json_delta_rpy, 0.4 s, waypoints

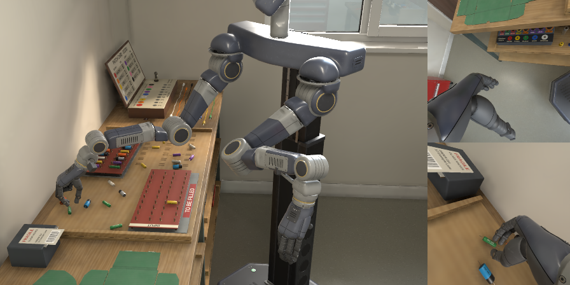R 686 -354 51, -1 0 -100, 92 -39 0, 15, tips 15 31 125, 24 62 125, 6 61 125, -10 40 66, -22 39 60. L 342 380 134, -42 0 -91, -91 0 42, 96, tips 15 12 123, 21 -106 124, 4 -106 125, -13 -107 122, -28 -104 102. Base. Camera 1194 1031 965, -58 -68 -44, -76 65 -1

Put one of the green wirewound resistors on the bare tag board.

{"right": {"position": {"x": 3.3, "y": 1.6, "z": -0.7}, "grip": 0.18, "thumb": {"thumb_x": 0.0, "thumb_y": -2.0, "thumb_z": 0.0}, "index": {"index_x": 0.0, "index_y": 2.0, "index_z": 0.0}, "middle": {"middle_x": 1.0, "middle_y": 3.0, "middle_z": 0.0}, "ring": {"ring_x": 0.0, "ring_y": 0.1, "ring_z": -0.2}, "little": {"little_x": 0.4, "little_y": 0.1, "little_z": -0.5}}, "left": {"position": {"x": 0.1, "y": -0.1, "z": 0.0}}, "base": {"forward": 0.0, "left": 0.1, "turn_left": 0.0}}
